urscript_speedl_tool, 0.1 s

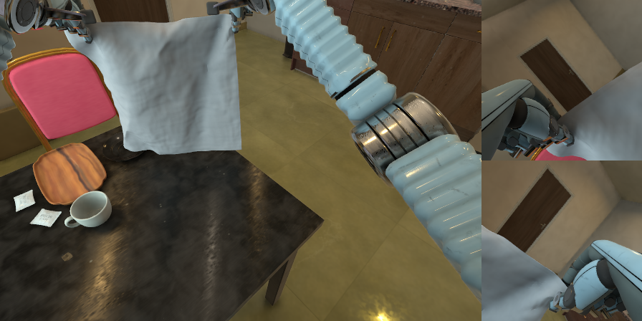R -14 196 648, -8 94 34, -21 -34 92, 0, tips 18 75 126, 19 89 126, 7 69 67, -10 64 58, -22 62 51. L -340 197 574, -8 94 33, 21 34 -92, 0, tips 20 -82 126, 18 -94 128, 6 -63 72, -10 -65 58, -22 -63 51. Head 3 46. Camera 1378, 0 72 69, 100 0 0

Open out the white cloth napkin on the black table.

speedl(in_tool([-0.026, -0.096, 0.024, 0.00, 0.00, 0.00]), a=5) # right
rq_move(254) # right
set_thumb([0.000, 0.000, 0.000]) # right
set_index([0.000, 0.000, 0.000]) # right
set_middle([0.000, 0.000, 0.000]) # right
set_ring([0.000, 0.000, 0.000]) # right
set_little([0.000, 0.000, 0.000]) # right
speedl(in_tool([0.015, 0.104, 0.022, 0.00, 0.00, 0.00]), a=5) # left
rq_move(255) # left
set_thumb([0.000, 0.000, 0.000]) # left
set_index([0.000, 0.000, 0.000]) # left
set_middle([0.000, 0.000, 0.000]) # left
set_ring([0.000, 0.000, 0.000]) # left
set_little([0.000, 0.000, 0.000]) # left
set_head([0.00, 0.00])
